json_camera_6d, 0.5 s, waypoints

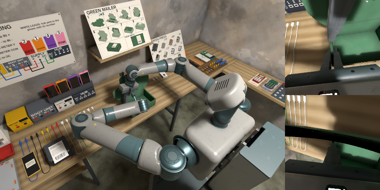R -122 59 1153, -23 79 57, 75 -23 62, 0. L -104 113 1162, -40 19 90, 79 -43 44, 8. Base. Camera 951, 2 -70 -71
{"right": {"position": [-0.122, 0.059, 1.153], "rotation": [-0.619, -0.570, 0.540, 0.753, -0.233, 0.616], "gripper": 0.000}, "left": {"position": [-0.104, 0.113, 1.162], "rotation": [-0.470, -0.882, -0.019, 0.787, -0.429, 0.444], "gripper": 0.008}, "base": [0.000, 0.000, 0.000]}

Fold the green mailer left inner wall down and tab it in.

{"right": {"position": [-0.123, 0.069, 1.163], "rotation": [-0.618, -0.572, 0.539, 0.753, -0.234, 0.615], "gripper": 0.000}, "left": {"position": [-0.104, 0.116, 1.165], "rotation": [-0.465, -0.885, -0.008, 0.791, -0.420, 0.444], "gripper": 0.009}, "base": [0.000, 0.000, 0.000]}
